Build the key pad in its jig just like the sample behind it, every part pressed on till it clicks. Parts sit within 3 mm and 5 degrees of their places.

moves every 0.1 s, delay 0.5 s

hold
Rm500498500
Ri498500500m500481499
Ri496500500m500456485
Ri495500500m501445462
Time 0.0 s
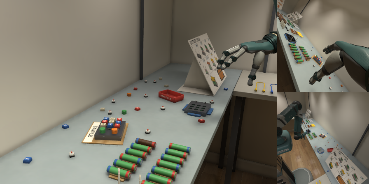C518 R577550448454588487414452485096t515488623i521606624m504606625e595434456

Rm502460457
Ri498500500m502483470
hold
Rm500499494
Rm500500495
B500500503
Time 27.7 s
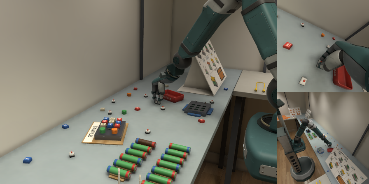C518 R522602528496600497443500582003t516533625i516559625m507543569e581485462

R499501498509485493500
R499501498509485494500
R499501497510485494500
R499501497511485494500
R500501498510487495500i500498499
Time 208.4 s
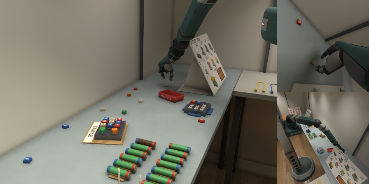C518 R539595594521596520431500572019t515523624i515570626m507544574e575482506

hold
hold
Rt500502500i500497500
Rt500505499i500495499m500500498
Rt500508500i500492500m499500500
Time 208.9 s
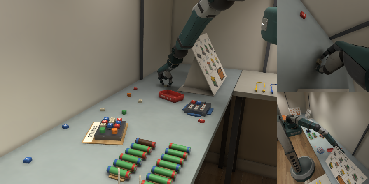C518 R539602595521595521430500572019t515523624i515570626m507544574e576492505

Rt500502500i500498500
Rt500502499i500497499m500500498
Rt500503500i500495500m500500501
Ri500496500m500500501
Ri500497501
Rt500503500i500497500
Rt500501500i500498500
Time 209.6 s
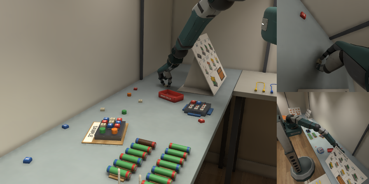C518 R539602595521595521430500572010t515529624i516564625m506544573e576492505

Rt500503499i500496498m500500498
Rm500500497
R500501500501498499500t500505499i501495499m500500497
R500501499505493496500m500500497
R500502498508489494500m500500497
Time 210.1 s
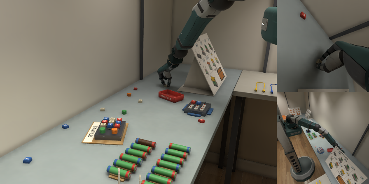C518 R539602595521595521430500572005t515532624i516560626m506544574e576492505

R500502497509488493500
R500502498509488493500
R500502498510489493500
R500502497510489493500
R500503497511489493500
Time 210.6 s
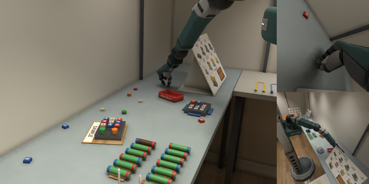C518 R539602595524593529424499565004t515532624i516559626m506544570e575491505

R500503498510491494500t500502499i500497499
Rt500501500i500499500
R500501499502499499500t500498500i500502500
R500501500t500496500i500504500
R500501500500500500500t500494500i499508500m500500501
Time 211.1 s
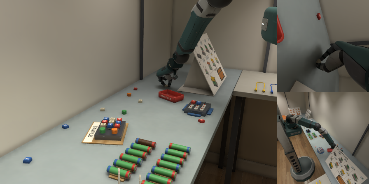C518 R539602594528581551412500548005t515532624i516559626m506544569e574489505

Rt500494500i499507500m500500502
Rt500499500i499506499m500500502
Rm500500502
Ri500500499m500500502
R500499500i500499500m500500502
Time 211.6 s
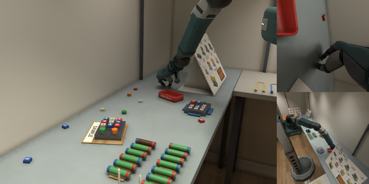C518 R539603594528578556410500544011t515528624i516563626m506544569e574490505

R500498500
Rm500500501
Rm500499501
hold
Rm500500501
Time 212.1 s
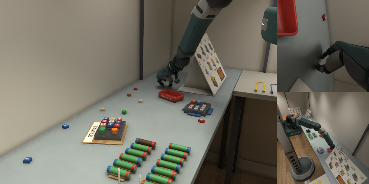C518 R539603594528578556410500544014t515527624i515568625m506544573e574490505

hold
R501500500502499499500
R502500500t500505500i500492500
R502501500501499499500i501491500
Rt500505500i500496500
R500500500t500504500i500497500
Rt500501500i500499500
Ri501497499m500500498
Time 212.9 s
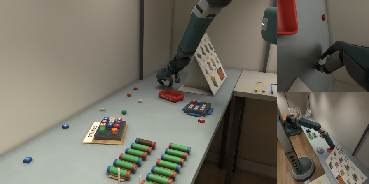C518 R540602594528577558410500544009t515529624i515563625m506544574e574490505

Rt501502499i501496499m500500497
R500502500t501503499m500500497
R500499500
R500489499
R502477495500500501500m500500499
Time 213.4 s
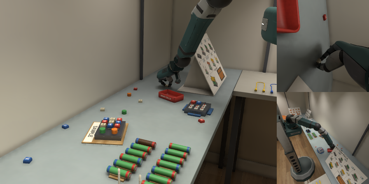C518 R540602594528577558410500543006t515531625i516560625m506544574e574490505

R505467486501501501500
R511466472501501502500
R517473456501501502500
R522483446501501503500
R524491441501502503500
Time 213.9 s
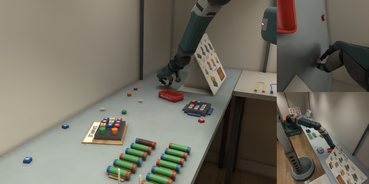C518 R540596593528577558410499543005t515531624i516559625m506544571e574484506

R524496440501502504500
R525500439501502504500
R525501439501501504500
R525501439501501503500
R525501440501501504500
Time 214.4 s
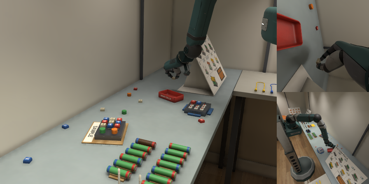C518 R548585570525576559411494545005t515532624i516559625m506544571e573460505

R524502440501501504500
R523503443501500503500
R521504449501500502500
R517508458501500502500
R513514469501500502500
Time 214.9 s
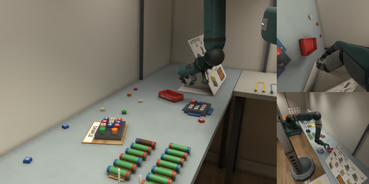C518 R561585537520577561413486547005t515532624i516559625m506544571e572458504

R509518479
R505517489
R502513496
hold
R500502500
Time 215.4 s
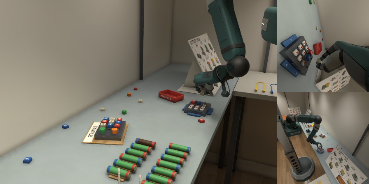C518 R570588512517577562414481547005t515532624i516559625m506544571e570472504

hold
hold
R499500500503498499500
R499501499506497499500
R499502499505498499500
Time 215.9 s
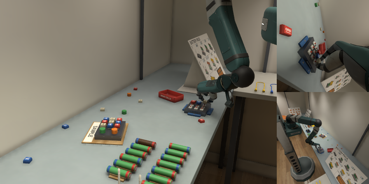C518 R571593509517577562414481546005t515532624i516559625m506544571e570479504

R499502500
R500502500
R500502500
hold
Ri500498500
Rt500501500i500499500
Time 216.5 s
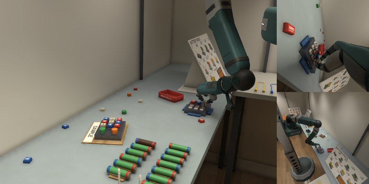C518 R571594509516572567412480543005t515532624i516559625m506544571e569482504

Rt500499500i500501500
Rt500496500i500503500
Rt500496500i500504500
Ri500504500
Rt500499500i499503500m500500502
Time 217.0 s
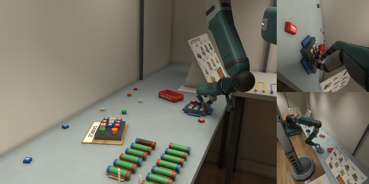C518 R571594509516572567412480543005t515531624i516560626m506544570e569483504

Ri499502500
Rm500500502
Ri500501500m500500502
hold
R500499500
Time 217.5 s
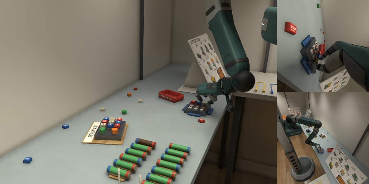C518 R571594509516572567412480543011t515527624i516564626m506544571e569483504

R500497500499500500500i500501500
R500494501496503503500
R499492503491506507500
R498493506486510510500
R497495508483513512500
R497497508482515513500
R497498508483516513500
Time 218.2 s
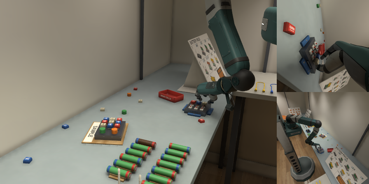C518 R571593509515574565413479545013t515527624i516566626m507544574e569481504

R498499508484515511500
R498500508486514509500
R498500505492508506500
hold
R500500500500500500500
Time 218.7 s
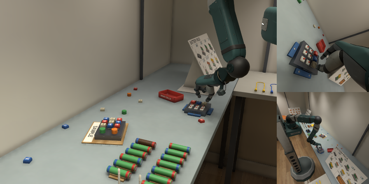C518 R569592512509592537432479570013t515527624i516566626m507544574e572466505

hold
hold
R500503500
R500506500
R500508500
R500510500
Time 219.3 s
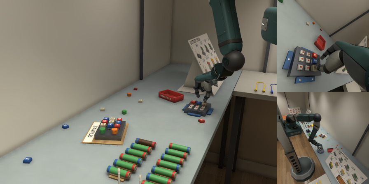C518 R568592513505597524444483581013t515527624i516566626m507544574e574461505

R499512501t501498501
R499514502500500500500
R499514503t502495502
R498512503t503493503
R498503502t504489504
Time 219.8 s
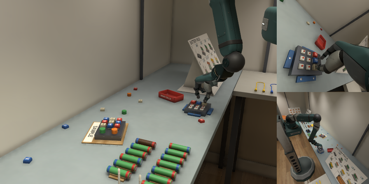C518 R568593513505597524444483581010t514531623i516566626m507544574e573463505

R499494501t504486504
R499494500t504485503
hold
Rt499501500
R500500500t498505499
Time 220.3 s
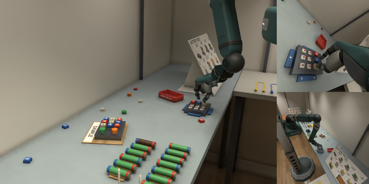C518 R568593513505597523444484581005t513535623i516566626m507544574e574462505

R499498500t498502499i499504500
R495491501500498499500
R488485504501495498500i500503500
R475485507502491497500
R463490510502487496500
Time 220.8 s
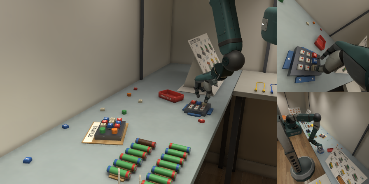C518 R568592513505597524444483581016t516524625i516566626m507544574e574461505

R454495513503484494500
R450498514503483493500
R449500513504482492500
R448500512505482492500
R448500512505483493500
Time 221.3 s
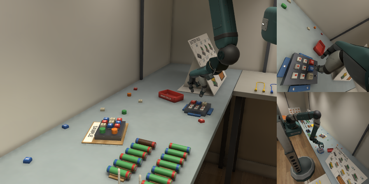C518 R558586516506596527433484572018t515524625i515570626m507544574e568453501

R447501513505484493500
R448504513505484493500
R449507512505485494500
R454513510505488495500
R461520509504490496500
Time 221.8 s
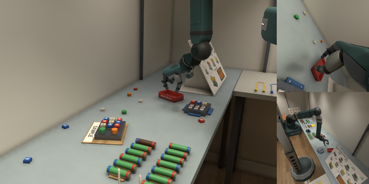C518 R531586525510592537412491546019t515524625i515570626m507544574e556450492

R474526505503493497500
R486528502502496499500
R494524500
R499517499
R500509498500500500500
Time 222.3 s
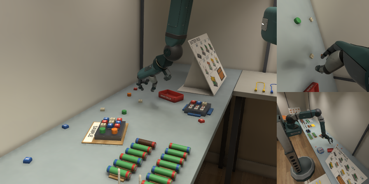C518 R507591532510588547402499522019t515524625i515570626m507544574e548459487

R500503499
hold
hold
Rt500503500i500498500
Rt500507500i500493500
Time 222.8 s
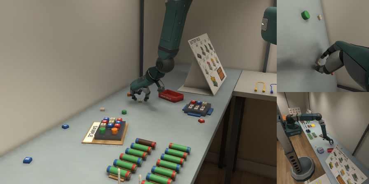C518 R503602533509587549402500518019t515524625i515570626m507544574e546470487

Rt500503499i500496499
Rt500504499i500496499m500500499
Rt500504500i500495500m500500501
Rt500503500i500497500m500500501
Rt500503500i500496500
Rt500504500i500496500
Rt500502500i500498500
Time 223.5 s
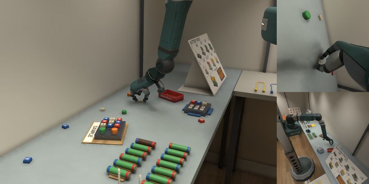C518 R503602533509587549402500518011t515528624i516565625m507544574e546471487

Rm500500498
R500502500t500501499i500499499m500500497
R500501500t500504499i501496499
R501491500499501500500m500500498
R501480500497503500500
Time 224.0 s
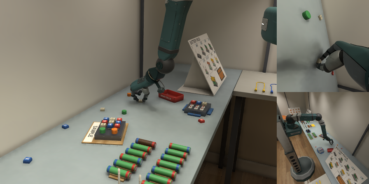C518 R503602533509587549402500518005t515532625i515561626m507544575e546471487

R504474500490509501500
R509475499484516502500
R514479498481520502500
R517484498480523502500
R518489497480524501500
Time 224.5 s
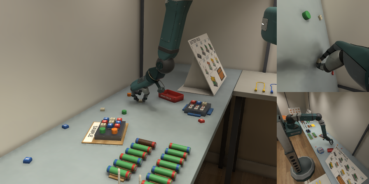C518 R503600533509587548402500519005t515533624i516560625m507544571e547466487

R519492497480525500500
R519494497481526500500
R518496497482527500500
R518497497483527499500
R519498497484527498500
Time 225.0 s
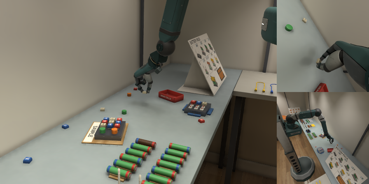C518 R510589530516598514414507550005t515533624i516560626m507544571e551453488

R518499497484528497500
R518500497485529496500
R518501497486529496500
R518501496487529495500
R518501496487529494500
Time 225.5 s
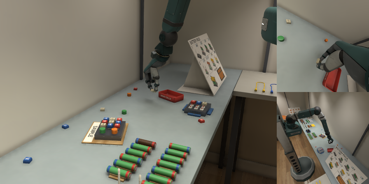C518 R520587526512595470451532581005t515533624i516560626m507544571e556448491

R518501495488529493500
R518501495489529492500
R518501494489528491500
R518501493490528490500
R518501493491529489500
